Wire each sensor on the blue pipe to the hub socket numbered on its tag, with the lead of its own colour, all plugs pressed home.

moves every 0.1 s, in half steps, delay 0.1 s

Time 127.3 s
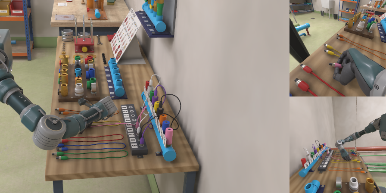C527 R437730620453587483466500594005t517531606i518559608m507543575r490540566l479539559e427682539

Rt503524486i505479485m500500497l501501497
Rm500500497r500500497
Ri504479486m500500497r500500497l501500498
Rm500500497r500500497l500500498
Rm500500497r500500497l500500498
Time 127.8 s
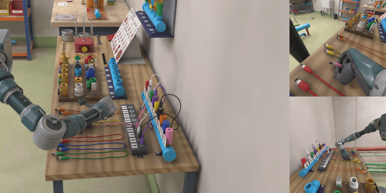C527 R437730620453587483466500594000t517535606i519557607m507543570r490540562l479540556e427682539

hold
Rm500500497r500501497l500501498
R501484502t504525482i506476481m500500497l500501498e504486494
R504460501501502497500t504526481i506475480m500500497r500501498l500501498
R516434492504502488500m500501498r500501498
R534416482507502476500m500501498l500501499
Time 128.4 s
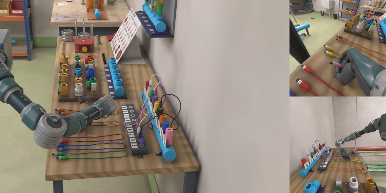C527 R437726620454587484467500594000t517535605i518558607m507543565r490541557l478541552e427679538

R549408476508502468500r500501499
R555406474509504465500m500501499r500502499
R555408474508504463500
R554410473508504463500
R558412471508502463500e493456473
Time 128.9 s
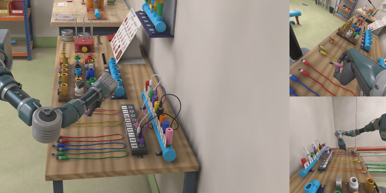C527 R449705615476597491469501595001t518536605i518558607m507545563r490543556l478542551e427668529

R563418469509502465500e495458479
R571430467509502465500
R578444464510504467500
R586454461508504468500
R590460460506502470500
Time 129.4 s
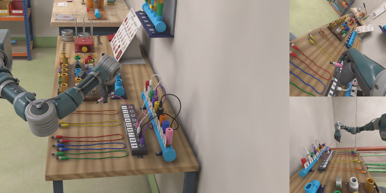C527 R471683606511599501473502596001t518536605i518558607m507545563r490543556l478542551e425658524

R590462460506502470500
R590460460508502469500
R587462459508504468500
R587462459506504468500e506488504
R589464458506502470500e510488509
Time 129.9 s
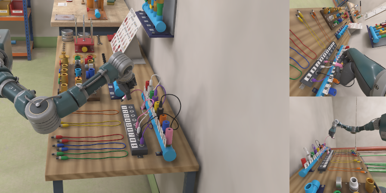C527 R497673595538592508476502597001t518536605i518558607m507545563r490543556l478542551e426656525

R590462460508502469500
R590464460508504469500
R590462460506504468500
R588466461506504468500
R588472461508504468500
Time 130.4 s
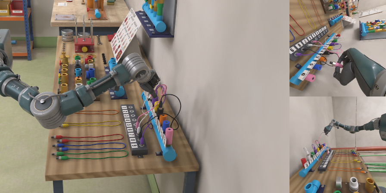C527 R523663584562578513479501598001t518536605i518558607m507545563r490543556l478542551e431654529

R573500466507502466500
R547548477507502466500
R519590487506504470500e472568480
R498606494507504476500e462574475
R489596500503502484500e467560484
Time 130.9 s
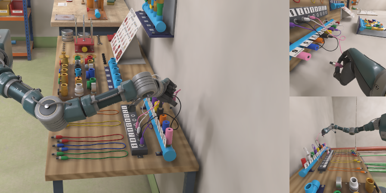C527 R540669577581556516481499598001t517536605i518558607m507545563r490543556l478542551e431661532

R490576501502500493500
R494546502501500497500
R497520503
R497502503
hold
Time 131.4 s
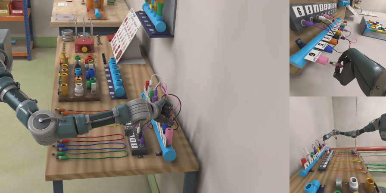C527 R539686576585550516482498598001t518536605i518558607m507545563r490543556l478542551e425671529

hold
hold
hold
R497496503
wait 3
R492506496
R489514493
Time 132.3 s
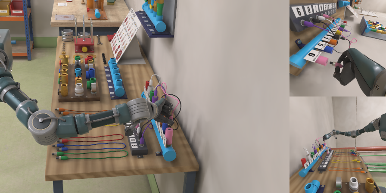C527 R539685576585550516482498598001t518536605i518558607m507545563r490543556l478542551e425671529

R492516494
R498508501
R501504504
R502502506t503525482i506474479
R503502508
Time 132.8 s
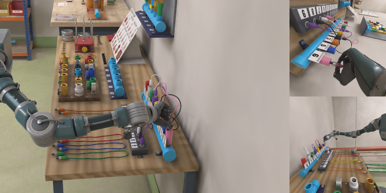C527 R538688575585550516482498598001t517536605i518558607m507545563r490543556l478542551e424672529

R505502507
R501504502
R496506499
R493506498
hold
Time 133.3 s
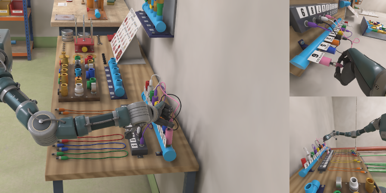C527 R539689576585550516482498598000t515536605i519558607m507545563r490543556l478542551e425673530

hold
hold
R497502499
R497496499
R497492499
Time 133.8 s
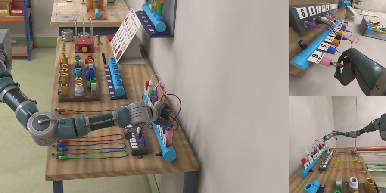C527 R539689576585550516482498598000t515536605i519558607m507545563r490543556l478542551e425673530

R498488501
R496488501
hold
Rt507525483i506474479
hold
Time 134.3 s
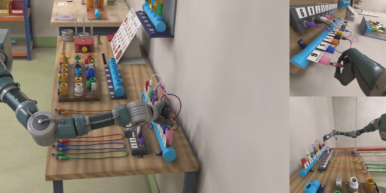C527 R539687575585550516482498598000t515536605i519558607m507545563r490543556l478542551e425672529

R497498503
R493502505
R487506505
R488508502
R494506502
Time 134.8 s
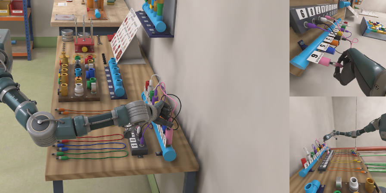C527 R538688576585550516482498598001t517536606i519558607m507545563r490543556l478542551e424673529

R499506504
R502506506
R505506507
R505506507
R499508504
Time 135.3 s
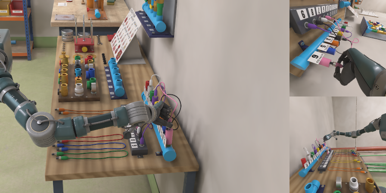C527 R538688576585550516482498598001t517536605i519558607m507545563r490543556l478542551e424673529

R494510502
hold
hold
hold
R498504501
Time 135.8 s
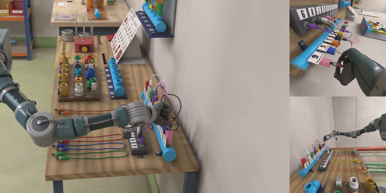C527 R538689576585550516482498598001t516536605i519558607m507545563r490543556l478542551e424673529

R496500501
R496496501
R497492503
R499492503
hold
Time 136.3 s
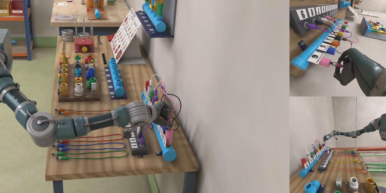C527 R538688576585550516482498598001t517536605i519558607m507545563r490543556l478542551e424673529

hold
hold
R497500499
R499500498
R499504498
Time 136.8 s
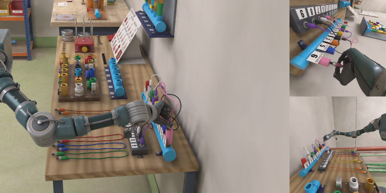C527 R538688576585550516482498598001t517536605i519558607m507545563r490543556l478542551e424673529

R498504501
R499504504
R502504506
R505504507
R505504507
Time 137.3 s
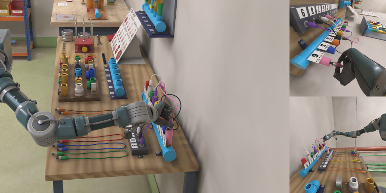C527 R539688576585550516482498598001t517536605i519558607m507545563r490543556l478542551e425673530

R499506504
R494508502
R494508500
hold
hold
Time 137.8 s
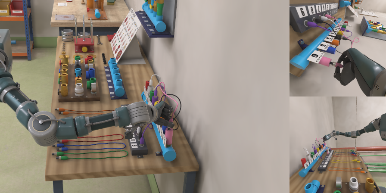C527 R539689576585550516482498598001t516536605i519558607m507545563r490543556l478542551e425673530

R496504501
R496498501
R496494501
R496490501
hold
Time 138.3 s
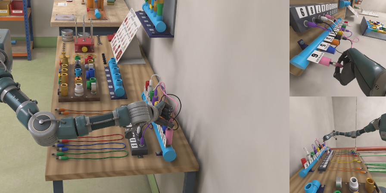C527 R539688576585550516482498598001t517536605i519558607m507545563r490543556l478542551e425673530

hold
R497496503
hold
R496498501
R490500497e495496491
R485502493
R487502494
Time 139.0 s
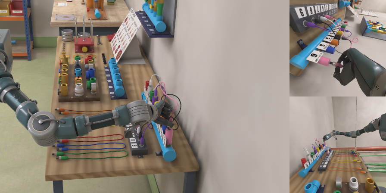C527 R539688576585550516482498598001t517536605i519558607m507545563r490543556l478542551e425672529

R494506500
R499504504
R502502506
R505502507
R505504507
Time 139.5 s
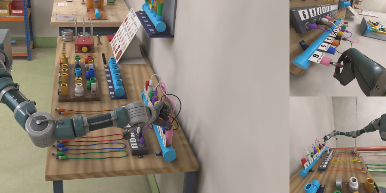C527 R538688575585550516482498598001t517536605i519558607m507545563r490543556l478542551e424672528

R499506503
R494508500
hold
hold
hold
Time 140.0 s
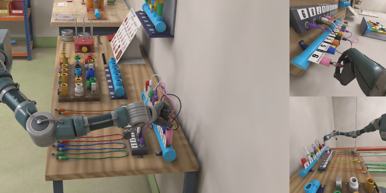C527 R538688576585550516482498598001t516536605i519558607m507545563r490543556l478542551e424673529

R497504499
R496498499
R496494501
R498490501
hold
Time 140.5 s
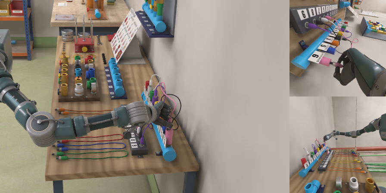C527 R538688575585550516482498598001t517536605i519558607m507545563r490543556l478542551e424672529

hold
R497496503
hold
hold
R502500506
R505502509
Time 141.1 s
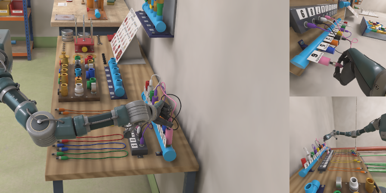C527 R538687575585550516482498598001t517536605i519558607m507545563r490543556l478542551e424672528

R503504508
R499504503
R499504503
R502502506
R505502507
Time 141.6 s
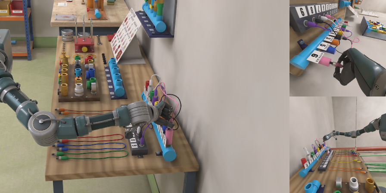C527 R539688576585550516482498598001t517536605i519558607m507545563r490543556l478542551e425672530

R505502507
R499502503
R492504501
hold
R496504499
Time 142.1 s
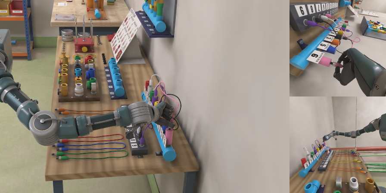C527 R540689577585550516482498598001t517536605i519558607m507545563r490543556l478542551e426673531

hold
hold
R493504498
R490504497
R490506495
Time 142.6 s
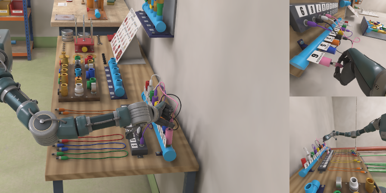C527 R540689577585550516482498598001t517536605i519558607m507545563r490543556l478542551e426673531

R490508495
R492512494
R492516494
R494522494
R494530494
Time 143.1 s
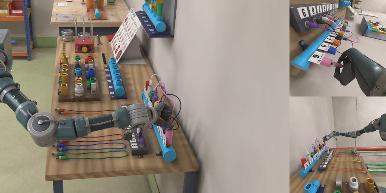C527 R539690576585549516482498598001t516536606i518558607m507545563r490543556l478542551e425674530

R495536491
R495542491t506526481i506473480
R494534489
R494532489
R497530491
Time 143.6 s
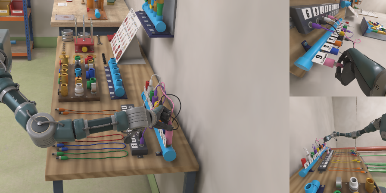C527 R538692575586549517482497598000t513537604i518560607m507545563r490543556l478542551e424675530

R500528494
R499512498
R499498503
R497496503
hold
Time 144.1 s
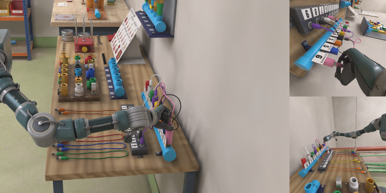C527 R539692575585550516482498598000t515537604i518560608m507545563r490543556l478542551e425675530

hold
R496498501t506524483
Rt505518489i504479486m500499503r500499502l500499501
R496496501t503503498i501493496m500498507r500498506l501498503
Rt503492503i499505500m500499507r500497507l501498507
R498498501t502490503i498507500m500499508r500498507l501499504
